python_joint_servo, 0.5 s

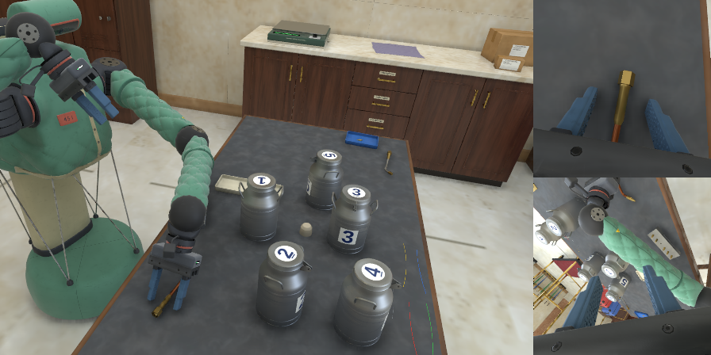R joints 98 64 -55 119 -87 92 149, 667 -315 1187, 56 26 -79, -83 12 -54, 50. L joints 79 -12 -69 51 -99 68 -26, 893 -428 818, 6 -56 -82, -99 -11 0, 59. Torso joints 463. Base. Camera 1339 -890 1563, -35 77 -54, 89 45 7
right.servo_j([1.702, 1.112, -0.961, 2.074, -1.518, 1.612, 2.599])
right.gripper.move(0.050)
left.servo_j([1.376, -0.203, -1.210, 0.897, -1.723, 1.195, -0.462])
left.gripper.move(0.059)
torso.move(0.463)
base.move(0.000, 0.000, 0.000)

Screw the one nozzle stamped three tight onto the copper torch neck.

left.servo_j([1.434, -0.158, -1.163, 0.970, -1.703, 1.272, -0.417])
